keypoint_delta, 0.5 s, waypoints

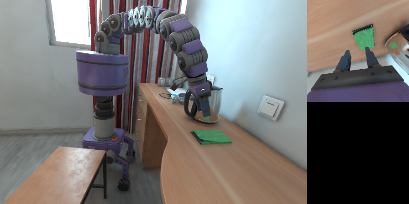R 226 204 511, 42 91 3, -6 0 100, 45. Base. Camera 1118, 4 35 94, 99 -11 0

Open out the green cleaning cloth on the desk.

R504574499 B500500500
